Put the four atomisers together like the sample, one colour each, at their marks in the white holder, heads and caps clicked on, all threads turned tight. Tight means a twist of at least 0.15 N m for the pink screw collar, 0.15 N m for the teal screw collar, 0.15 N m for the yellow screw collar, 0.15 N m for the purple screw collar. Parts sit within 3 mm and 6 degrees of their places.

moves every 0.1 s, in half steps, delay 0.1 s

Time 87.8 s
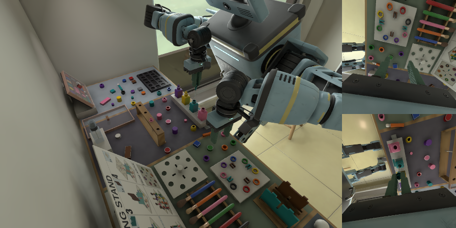C543 R524621427500600500415500448010e477562488 L539625353500600500415500448048e608569319

R496516501
R496524501
R498528499
R500536500
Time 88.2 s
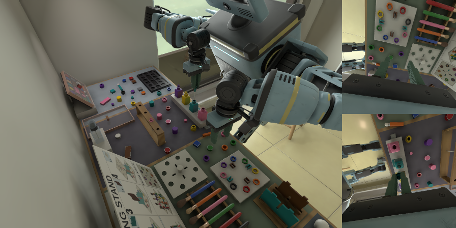C543 R523624427500600500415500448010e476564488 L538625353500600500415500448048e608569319

R500544500
R500546500
R500546500
R500536500
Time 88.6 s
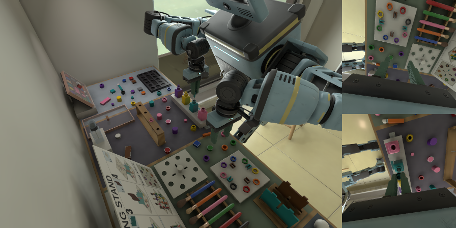C543 R523633427500600500415500448010e475569487 L539625353500600500415500448048e608569319

R500528500
R500522500
R500522500
R500520500
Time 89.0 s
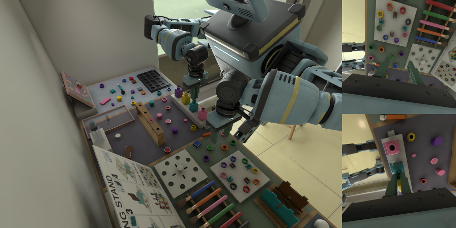C543 R523639427500600500415500448010e474574486 L539625353500600500415500448048e608569319

R500516500e501502498
R500510500
hold
hold
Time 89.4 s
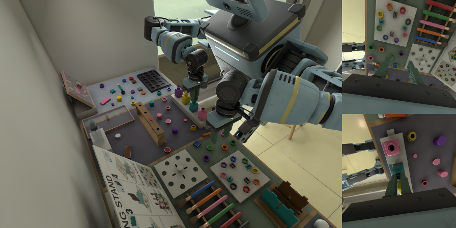C543 R523643427500600500415500448010e474575486 L539625353500600500415500448048e608569319

R500502500500500500515
hold
hold
hold
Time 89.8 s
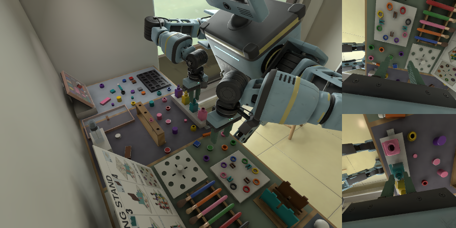C543 R523643427500600500415500448025e474575486 L539625353500600500415500448048e608569319

R500488500
R500468500
R486454490
R461450475500500500503
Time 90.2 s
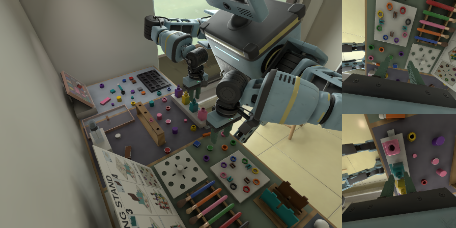C543 R523639427500600500415500448025e475572487 L538625353500600500415500448048e608569319

R434464460
R409486445e500500500
R396502438e500512492
R393508435e505516481
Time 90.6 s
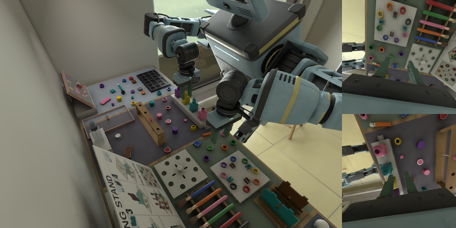C543 R510633419500600500415500448028e475571488 L539625353500600500415500448048e608569319

R393510435e508516471
R395510435e512516462
R402510439e518516455
R411512446
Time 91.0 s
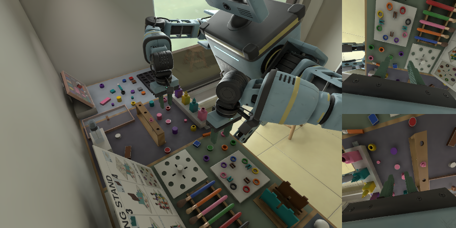C543 R486634405501600500415501448028e476575482 L538625353500600500415500448048e608570319

R433516458
R465524476
R488518491
hold
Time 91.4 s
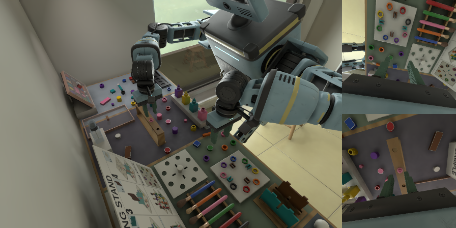C543 R472638397500600501415501448028e480579473 L538625353500600500415500448048e608569319

hold
hold
hold
hold
R501514498
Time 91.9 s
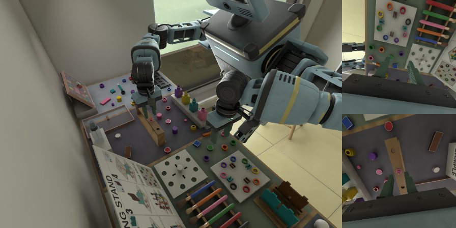C543 R472639396500600500415500448028e480579473 L538625353500600500415500448048e608569319

R501528498
R502534501
R500530500
R500518500
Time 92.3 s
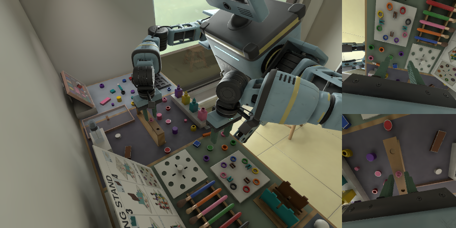C543 R472643396500600500415500448028e480582473 L538625353500600500415500448048e608569319

hold
hold
R500500500500500500480
hold
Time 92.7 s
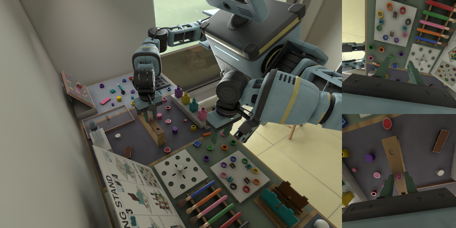C543 R472646396500600500415500448028e480584473 L539625353500600500415500448048e608569319

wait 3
R500500500500500500497
hold
hold
R500480500
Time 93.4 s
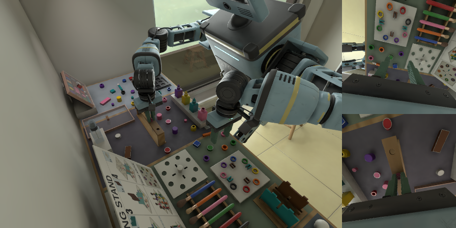C543 R472646396500600500415500448010e480584473 L539625353500600500415500448048e608569319

R500458500e501470502
R500434500
R500418500
R502408501
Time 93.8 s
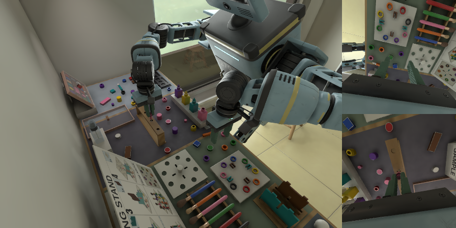C543 R472635396500600500415500448010e480578473 L539625353500600500415500448048e608569319

R508408502
R533426509e504458507
R566448517e499460520
R594474527e493474527
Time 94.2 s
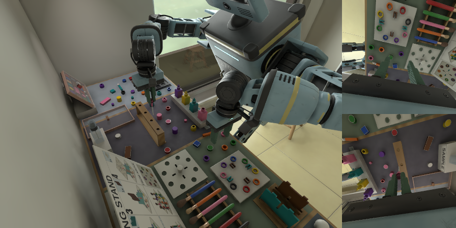C543 R477618397499600500415500448010e481569474 L538625353500600500415500448048e608569319

R610492531e494480521
R616500532e498482514
R620500531
R620500531
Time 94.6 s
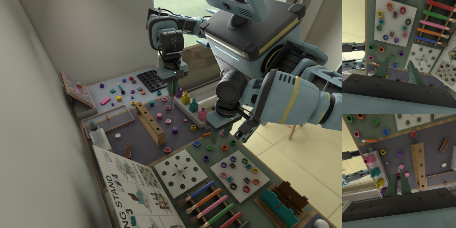C543 R501615404499600500415499448010e480564478 L538625353500600500415500448048e608569319

R620502531e511486488
R616506530e518482480
R604512527e519488474
R570524518e511500480
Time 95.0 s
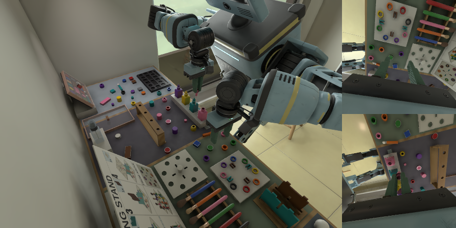C543 R526616410499600500415499448010e483560476 L539625353500600500415500448048e608569319

R531532508
R508522502
hold
hold
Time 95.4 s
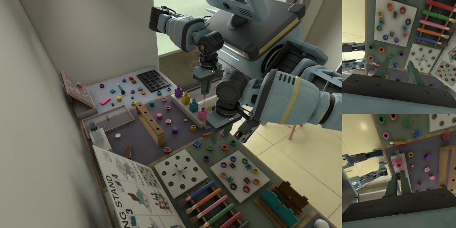C543 R533621412500600500415500448010e484561472 L538625353500600500415500448048e608569319

R500500500
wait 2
R501508498
R501516498
R501522498
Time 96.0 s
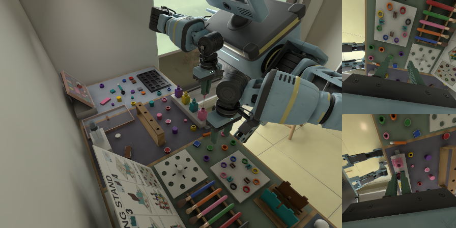C543 R533621412500600500415500448010e484562472 L538625353500600500415500448048e608569319

R501528498
R500536500
R500544500
R500548500
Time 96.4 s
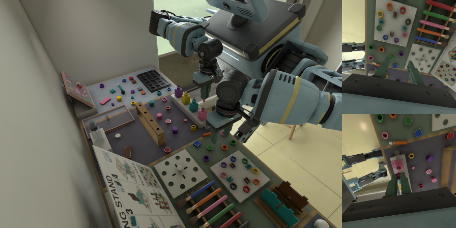C543 R533628412500600500415500448010e484565471 L539625353500600500415500448048e608569319

R500546500
R500536500
R500526500e498508499
R500522500e501508496
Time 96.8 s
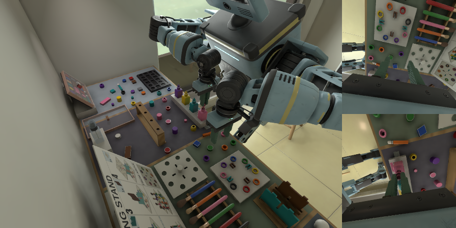C543 R533637412500600500415500448010e483570470 L538625353500600500415500448048e608569319

R500522500e498508499
R500520500
R500516500
R500510500
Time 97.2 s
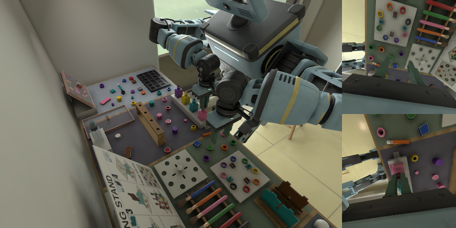C543 R533642412500600500415500448010e483572469 L538625353500600500415500448048e608570319

hold
hold
R500502500500500500515
hold
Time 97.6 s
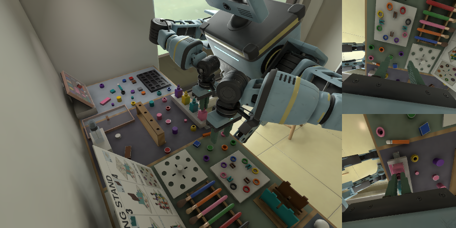C543 R533643412500600500415500448010e483573469 L539625353500600500415500448048e608570319

hold
hold
R500490500
R500470500
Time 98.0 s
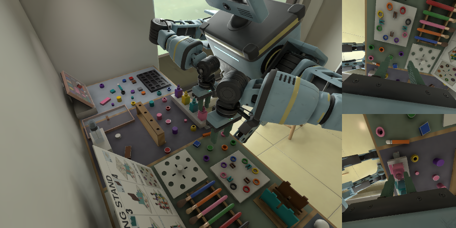C543 R533643412500600500415500448025e483573469 L539625353500600500415500448048e608570319

R495460495500482500514
R488462489500454500500
R484474483500428500500e500500500
R479488478500408500500e501506496
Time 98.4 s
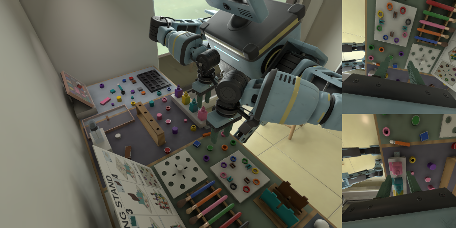C543 R531635410500600500435500424039e483571470 L539625353500600500415500448048e608570319

R477496477500400500500e502510494
R477498477500396500500e499516496
R477500477500396500500e500518494
R479504476498396499500e502518492
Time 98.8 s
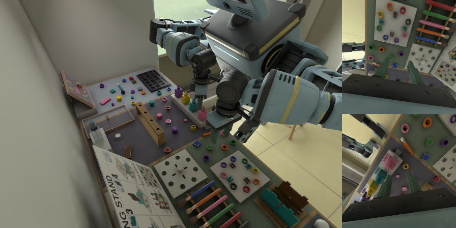C543 R526634405500600500496500400039e483573469 L539625353500600500415500448048e608569319

R481520478498404499500e503524490
R482542481499416502500e500534494
R483566485499434502500e500542494
R490584489498456499500e502544492
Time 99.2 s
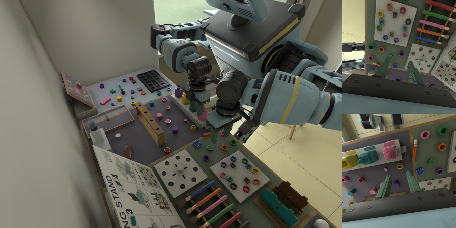C543 R522641401500600500560500420039e483578467 L539625353500600500415500448048e608569319

R495582495498476499500
R499566498500490500500
R498544499500496500500
R500518500
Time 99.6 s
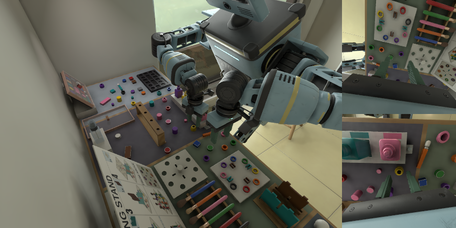C543 R521656400500600500572500431039e484587466 L539625353500600500415500448048e608569319

hold
hold
hold
hold
R501516498
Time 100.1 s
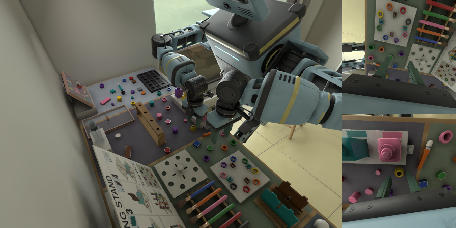C543 R521658400500600500573500431039e484589466 L538625353500600500415500448048e608569319

R502532499
R502538501
R500534500
R500520500
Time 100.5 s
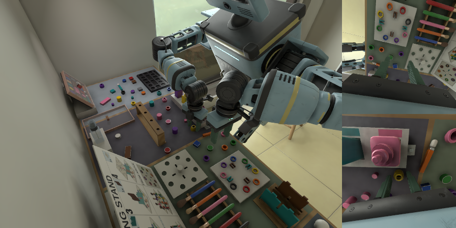C543 R521664400500600500573500431039e484592466 L538625353500600500415500448048e608569319

hold
hold
R500500500500500500480
hold
hold
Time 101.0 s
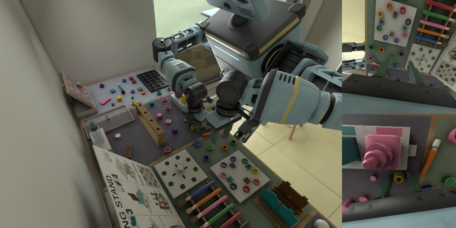C543 R522666400500600500573500431037e485594466 L539625353500600500415500448048e608569319

hold
hold
hold
R500478500500500500490
R500450500
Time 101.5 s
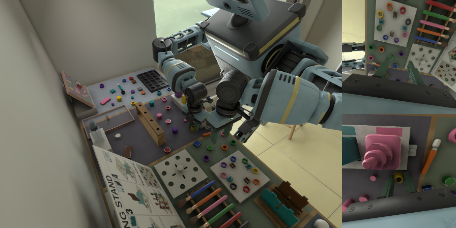C543 R522665400500600500573500431026e485594466 L538625353500600500415500448048e608569319

R499414504500498500500e492446506
R499390512500494500500e491430512
R495384534500482500500
R489398557500470500500
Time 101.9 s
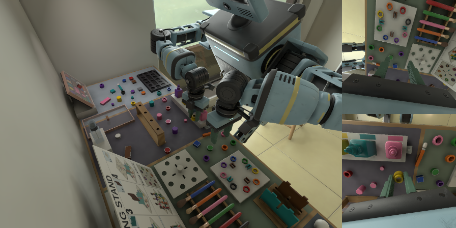C543 R521645401500600499575500434026e483583467 L539625353500600500415500448048e608569319

R485426581502458501500
R481450596502450501500
R479472604500446500500e464486590
R481486605500444500500e466492597
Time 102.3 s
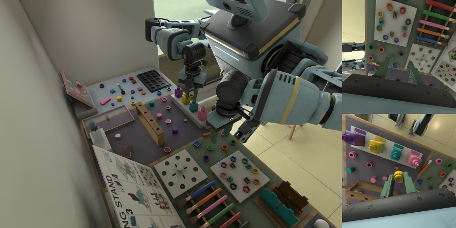C543 R517630422500600499594500466026e474574487 L538625353500600500415500448048e608569319

R481500603502446499500e474504592
R482516592502452499500
R488530561502468501500
R494536530502484501500
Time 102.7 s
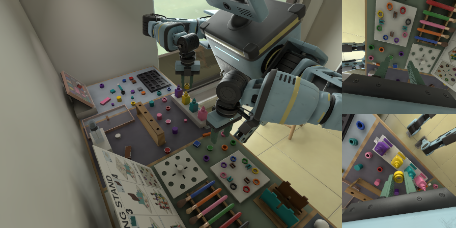C543 R514631440500600499600500498026e470576502 L538625353500600500415500448048e608569319

R497526510
hold
hold
hold
hold
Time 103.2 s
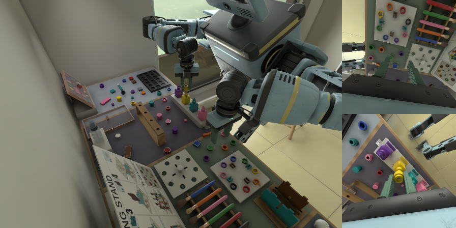C543 R514636442500600500600500502026e469579506 L539625353500600500415500448048e608569319

R500506500
R502512501
R502520501
R500526500
R500524500
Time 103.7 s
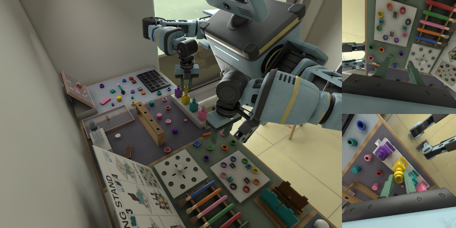C543 R514638442500600500600500502026e469581505 L539625353500600500415500448048e608569319

R500520500
R500518500
R500516500
R500510500
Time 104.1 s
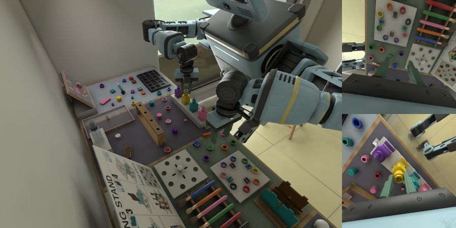C543 R514643442500600500600500502026e469584505 L539625353500600500415500448048e608569319

R500508500500508500500
R500508500500546500500
R500508500500586500500e500500500
R500508500500606500500e500498500
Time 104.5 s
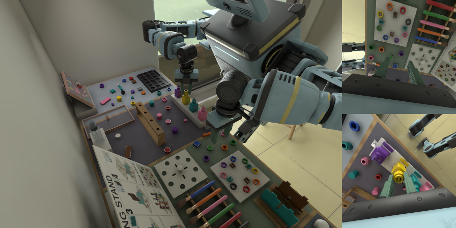C543 R514643442500600500599500488026e469584505 L539625353500600500415500448048e608569319

R500508500500610500500e500502500
R500508500500610500500e500506500
R502508501500612500500e501506498
R502508501500612500500e501504498
